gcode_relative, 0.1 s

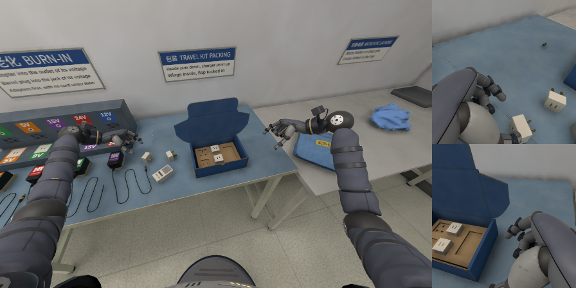R 573 -218 168, -19 64 -74, 96 29 0, 50, tips 15 2 125, 15 92 126, 7 43 74, -10 41 66, -21 39 60. L 590 395 85, -17 -69 -71, -97 25 0, 32, tips 15 -15 124, 15 -79 125, 6 -44 74, -10 -40 66, -22 -39 60. Head 1 46. Camera 131 2 587, 70 2 -72, 3 -100 0

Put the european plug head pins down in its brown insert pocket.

T1 G91 G1 X0.0 Y0.0 Z0.0 A0.0 B0.0 C0.0 S49.9
T2 G91 G1 X-2.7 Y-6.0 Z-11.1 A0.0 B0.0 C0.5 S31.9
